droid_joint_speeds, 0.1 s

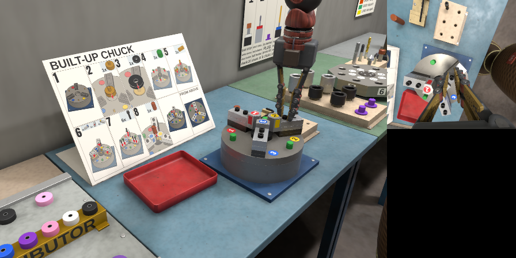R joints -22 1 37 108 0 34 -99, 440 166 150, 0 0 -100, -85 -52 0, 16. Torso joints 205. Camera -93 780 507, 75 -47 -47, -53 -85 1

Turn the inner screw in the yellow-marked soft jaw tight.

[0.01, -0.06, 0.02, 0.05, 0.01, -0.05, 1.97, 0.93, 0.000]
